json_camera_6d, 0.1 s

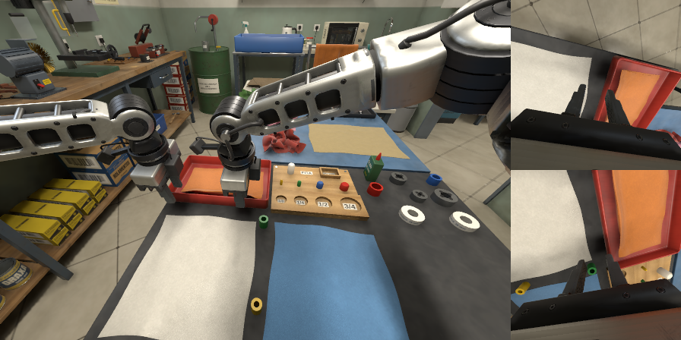R -33 60 466, 1 67 74, 9 -74 66, 36. L -202 51 477, 1 67 75, 10 -74 66, 36. Base. Head 0 39. Camera 436, 0 -78 -63
{"right": {"position": [-0.033, 0.060, 0.466], "rotation": [-0.995, -0.062, 0.073, 0.095, -0.742, 0.664], "gripper": 0.036}, "left": {"position": [-0.202, 0.051, 0.477], "rotation": [-0.995, -0.064, 0.073, 0.096, -0.744, 0.662], "gripper": 0.036}, "base": [0.000, 0.000, 0.000], "head": [0.000, 0.681]}

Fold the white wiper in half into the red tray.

{"right": {"position": [-0.038, 0.085, 0.434], "rotation": [-0.996, -0.060, 0.064, 0.087, -0.706, 0.703], "gripper": 0.041}, "left": {"position": [-0.207, 0.077, 0.446], "rotation": [-0.995, -0.060, 0.076, 0.096, -0.708, 0.700], "gripper": 0.040}, "base": [0.000, 0.000, 0.000], "head": [0.002, 0.681]}
